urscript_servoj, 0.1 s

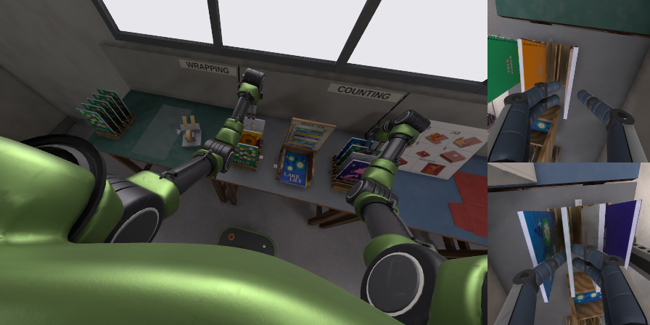R joints 24 41 64 13 -74 156, 685 -474 1003, -13 0 -99, -99 0 13, 6, tips 0 -11 146, 12 12 147, -12 12 147. L joints -9 41 68 -7 -77 -169, 732 132 1038, -12 1 -99, 99 5 -12, 25, tips 0 22 146, 12 -21 147, -12 -21 147. Torso joints 706. Base. Camera 99 15 1693, 45 12 -88, 25 -97 0
servoj([0.4232, 0.7072, 1.1127, 0.2338, -1.2948, 2.7145]) # right
rq_move(243) # right
set_thumb([0.000, -0.011, 0.146]) # right
set_index([0.012, 0.012, 0.147]) # right
set_middle([-0.012, 0.012, 0.147]) # right
servoj([-0.1514, 0.7194, 1.1920, -0.1185, -1.3423, -2.9555]) # left
rq_move(204) # left
set_thumb([0.000, 0.022, 0.146]) # left
set_index([0.012, -0.021, 0.147]) # left
set_middle([-0.012, -0.021, 0.147]) # left
set_torso([0.706])
set_base([0.000, 0.000, 0.0000])

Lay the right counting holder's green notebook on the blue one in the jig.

servoj([0.4234, 0.7019, 1.1097, 0.2344, -1.2851, 2.7118]) # right
rq_move(255) # right
set_thumb([0.000, -0.005, 0.146]) # right
set_index([0.012, 0.007, 0.147]) # right
set_middle([-0.012, 0.007, 0.147]) # right
rq_move(203) # left
set_middle([-0.012, -0.021, 0.146]) # left
